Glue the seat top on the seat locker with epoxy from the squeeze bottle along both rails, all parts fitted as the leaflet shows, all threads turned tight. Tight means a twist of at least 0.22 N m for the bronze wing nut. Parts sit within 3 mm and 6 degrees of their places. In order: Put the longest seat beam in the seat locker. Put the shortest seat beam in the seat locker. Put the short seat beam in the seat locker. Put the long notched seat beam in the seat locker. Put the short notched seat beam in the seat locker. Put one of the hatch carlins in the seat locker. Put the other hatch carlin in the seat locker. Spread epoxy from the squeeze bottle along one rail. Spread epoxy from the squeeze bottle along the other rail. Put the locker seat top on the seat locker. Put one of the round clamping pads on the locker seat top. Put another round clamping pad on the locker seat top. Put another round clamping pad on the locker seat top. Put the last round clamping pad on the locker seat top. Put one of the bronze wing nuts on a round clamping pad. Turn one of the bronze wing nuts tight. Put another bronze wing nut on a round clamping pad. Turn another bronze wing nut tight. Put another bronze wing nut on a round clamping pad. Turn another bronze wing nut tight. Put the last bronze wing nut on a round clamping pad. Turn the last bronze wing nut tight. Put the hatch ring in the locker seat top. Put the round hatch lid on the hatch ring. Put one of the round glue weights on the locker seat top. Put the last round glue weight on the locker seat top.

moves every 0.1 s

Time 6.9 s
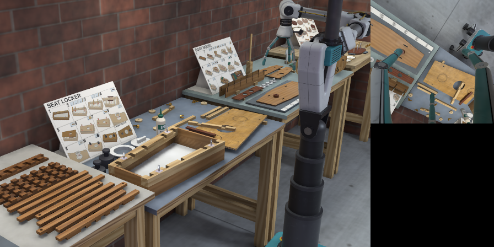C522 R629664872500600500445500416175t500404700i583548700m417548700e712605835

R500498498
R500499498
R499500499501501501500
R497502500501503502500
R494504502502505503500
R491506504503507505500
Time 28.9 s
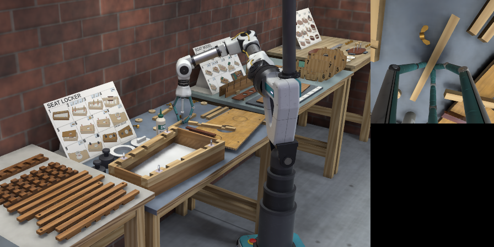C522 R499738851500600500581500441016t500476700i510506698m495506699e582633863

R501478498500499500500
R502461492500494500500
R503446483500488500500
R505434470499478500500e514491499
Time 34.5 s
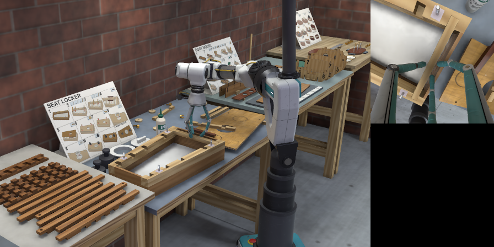C522 R513718761496600497565505576038t500474699i521510698m477513700e534667846

R501498501i507510503
R502498501i507510503
Ri507511502
R502499501i507511502
R502499501i506512502
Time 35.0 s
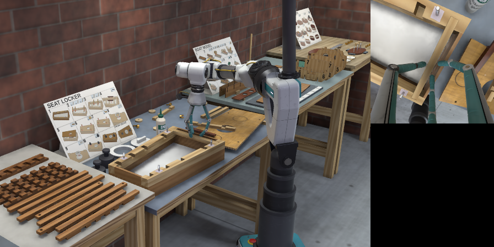C522 R513718761496600497565505576039t500474699i523511699m477513700e534667847

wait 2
Ri505512502
Ri505513502
hold
Ri505513502
R502494501i505513502
R502485501i505514502
R499478513501499500500
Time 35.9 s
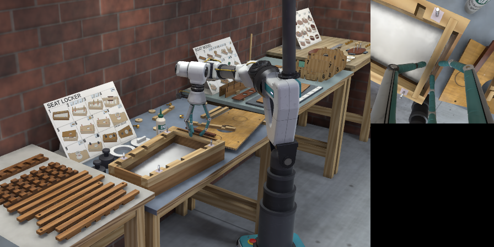C522 R513716761496600497565505576041t500474699i524515700m477513700e534666847

R494476529501496500500i503509501
R489482551501493500500i497492499
R487491570501491499500i495489498
R494499582501490499500i496491498
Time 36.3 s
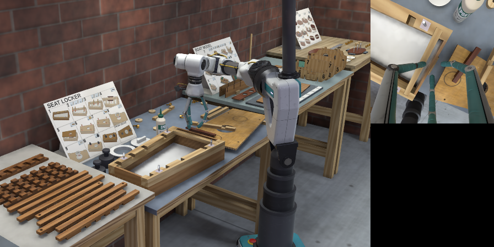C522 R510711773497600498560504580042t500474699i525517700m477513700e546660854

R505503588501489500500
R518505588501488500500e614430524
R530505586502488501500e616427510
R538505583502488500500e610434497
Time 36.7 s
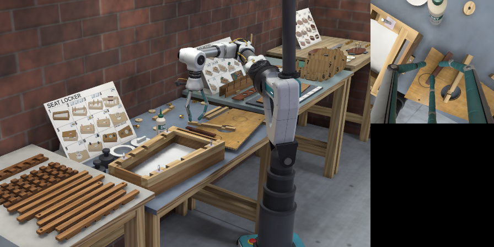C522 R513713800498600498550503586040t500474699i523513699m477513700e578641864

R543506581501488500500e604444486
R542506582501488500500e592457480
R538506584501488500500e578469478
R532506587501488500500e561482480
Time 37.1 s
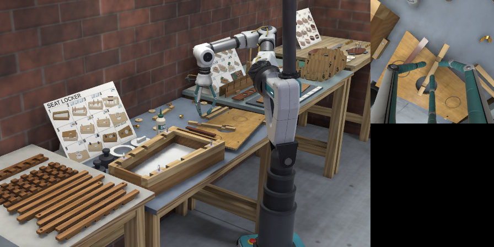C522 R525715826498600499539502592040t500474699i523513699m477513700e607625859

R527507588501488500500e546491484
R524507589501488500500e533497488
R523507590502488499500e523502493
R522507590502488499500e514506497
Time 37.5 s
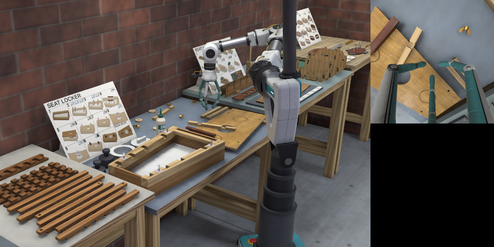C522 R532717854499600499527501596040t500474699i523513699m477513700e620623855

R521508590502488499500e507509500
R520511585501488499500e501512503
R518516578502489500500e495515506
R514520558502492500500
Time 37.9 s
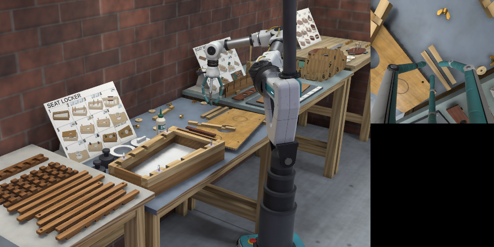C522 R538721881500600499515501599040t500474699i523513699m477513700e622626855

R508522535
R504518516
R502510505501499500500
R501504500
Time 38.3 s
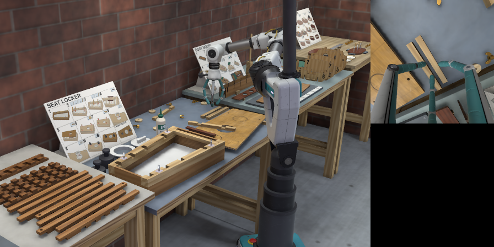C522 R540727890500600500511500599040t500474699i523513699m477513700e621628856

hold
hold
hold
R500503498
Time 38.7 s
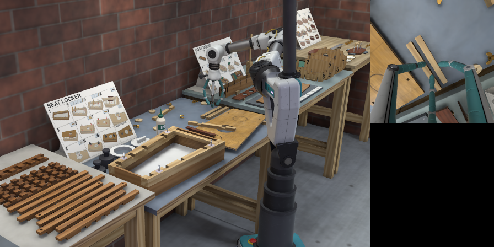C522 R540727890499600500511500599040t500474699i523513699m477513700e621628856

R499508498m501500500
R499515498500500499500t500504499i494497499m506497499
R498518498t500501500i499499500m501500500
R499519498
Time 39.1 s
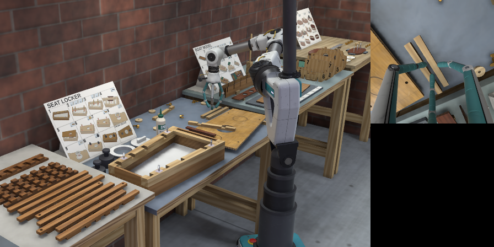C522 R540732889500600500511500599034t500476699i520512699m480512699e619629857

R500516498
R500513499
R499511500
R498508500
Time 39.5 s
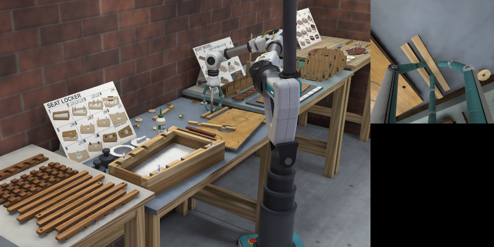C522 R540737889500600500511500599037t500475699i522512699m479513699e618630858

R498505500
R499503500
R499501501
hold
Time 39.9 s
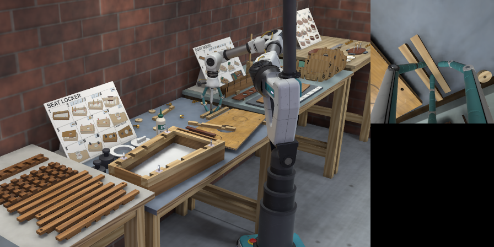C522 R539738890500600500511500599037t500475699i522512699m479513699e617631858

hold
R500499499
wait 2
Rm501499500
Rt500504500i496498500m504497500
hold
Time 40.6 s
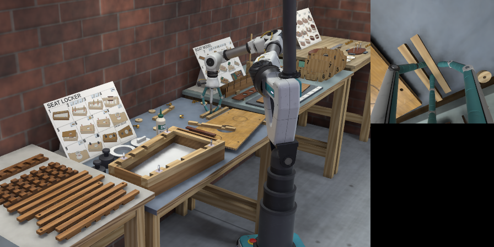C522 R539738890500600500511500599032t500478699i520511699m481511699e616631858

Rt500504500i496498500m504498500
Rt500504500i496498500m504498500
Rt500504500i500500501m505498500
Rt500499500m505498500
Rm505498500
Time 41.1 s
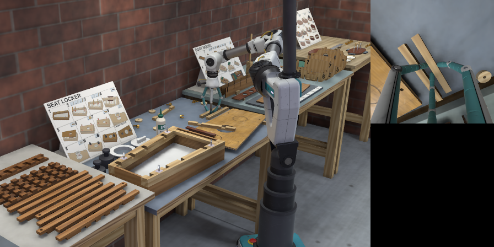C522 R539738890500600500511500599026t500481699i519511700m485508700e616631858

Ri499500499m505497500
Rm506497499
Rt500503499i493496498m505498498
Rt500505499i491495498m505498498
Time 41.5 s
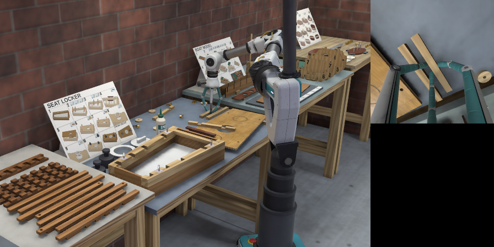C522 R539738890500600500511500599024t500480699i520511700m489505700e616631858

Rt500504499
Rm505499498
hold
hold
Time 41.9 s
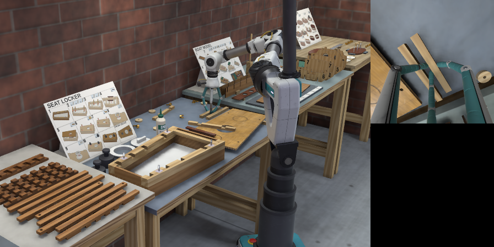C522 R539738890500600500511500599021t500482699i519510700m488504699e616631858

R501490499
R500479498e503501499
R498462492500502500500
R495448485500505500500
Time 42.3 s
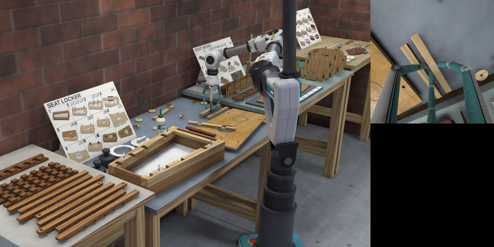C522 R539734890500600500511500599021t500482698i519510700m488504699e618630858

R490435474500509500500
R486427464500512500500
R483423456500515500500e500482495
R481424450499516500500
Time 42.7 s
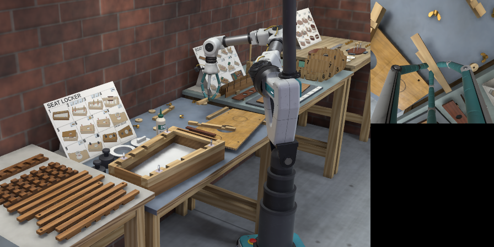C522 R535713881500600501522499598021t500482698i519510700m488504699e620624855

R477431442499517500500
R474441435499518500500
R470455426499518500500
R468468420500518500500
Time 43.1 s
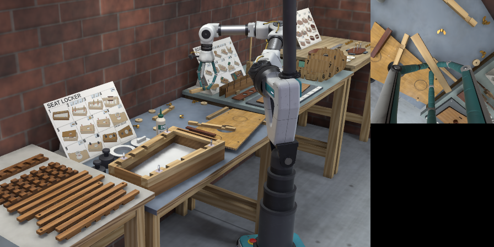C522 R527694862500600500540500592021t500482698i519510700m488504699e617619855

R467481416500517500500
R466490413499517500500e451504513
R465495413499517500500e442512515
R466498414499516500500e433521516
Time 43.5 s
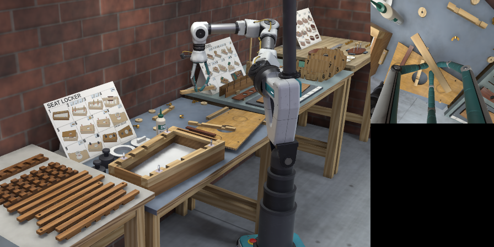C522 R516689836500600501556499583021t500482698i519510700m488504699e603618858

R469499421499515500500
R472499428499513500500
R476499437499512500500
R482498452499509501500e433571505
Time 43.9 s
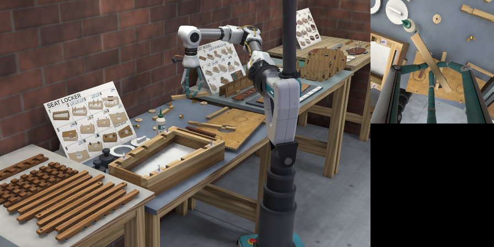C522 R507689814501600501567499574021t500482698i519510700m488504699e580629862

R488498467499507501500
R493498478499505501500
R495497483500504500500
R495498484500503500500e476522494
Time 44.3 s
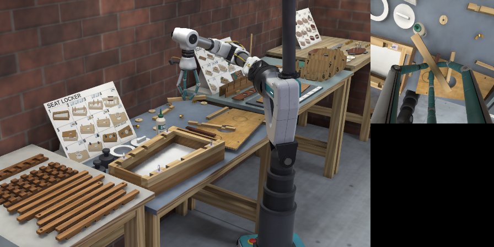C522 R504690805500600499572500570021t500482698i518510700m488504699e564650861

R494498484e482508495
R494498485501502500500e488498497
R496498484500502500500
R495498485500503500500
